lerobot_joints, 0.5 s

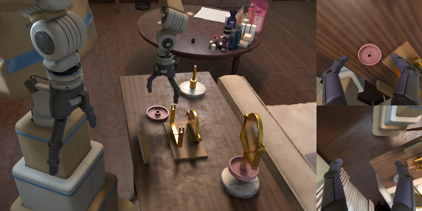R joints 135 45 -122 130 -72 24 80, 305 -299 337, 0 0 -100, 0 100 0, 126, tips 0 -74 146, 0 74 147. L joints 69 46 -98 110 -73 -22 -44, 304 295 86, 0 0 -100, 97 -26 0, 105, tips 0 61 146, 0 -60 147. Torso joints 603. Base. Camera 610 -703 791, -25 77 -59, 94 34 5
{"right_j1.pos": 134.8, "right_j2.pos": 45.2, "right_j3.pos": -121.6, "right_j4.pos": 129.9, "right_j5.pos": -72.3, "right_j6.pos": 24.2, "right_j7.pos": 79.9, "right_grip.pos": 100, "right_thumb_x.pos": 0.0, "right_thumb_y.pos": -74.4, "right_thumb_z.pos": 146.1, "right_index_x.pos": 0.0, "right_index_y.pos": 73.7, "right_index_z.pos": 146.7, "left_j1.pos": 69.2, "left_j2.pos": 46.3, "left_j3.pos": -97.6, "left_j4.pos": 109.8, "left_j5.pos": -72.7, "left_j6.pos": -21.6, "left_j7.pos": -43.7, "left_grip.pos": 83, "left_thumb_x.pos": 0.0, "left_thumb_y.pos": 61.3, "left_thumb_z.pos": 145.9, "left_index_x.pos": 0.0, "left_index_y.pos": -60.3, "left_index_z.pos": 146.6, "t1.pos": 602.6, "forward.pos": 0.0, "left.pos": 0.0, "turn_left.pos": 0.0}

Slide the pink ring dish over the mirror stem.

{"right_j1.pos": 134.8, "right_j2.pos": 45.2, "right_j3.pos": -121.6, "right_j4.pos": 129.9, "right_j5.pos": -72.2, "right_j6.pos": 24.1, "right_j7.pos": 79.9, "right_grip.pos": 100, "right_thumb_x.pos": 0.0, "right_thumb_y.pos": -74.4, "right_thumb_z.pos": 146.1, "right_index_x.pos": 0.0, "right_index_y.pos": 73.6, "right_index_z.pos": 146.8, "left_j1.pos": 70.3, "left_j2.pos": 43.7, "left_j3.pos": -100.8, "left_j4.pos": 109.6, "left_j5.pos": -71.1, "left_j6.pos": -21.9, "left_j7.pos": -26.2, "left_grip.pos": 84, "left_thumb_x.pos": 0.0, "left_thumb_y.pos": 61.6, "left_thumb_z.pos": 145.8, "left_index_x.pos": 0.0, "left_index_y.pos": -59.9, "left_index_z.pos": 146.1, "t1.pos": 602.7, "forward.pos": 0.1, "left.pos": 0.0, "turn_left.pos": 0.0}
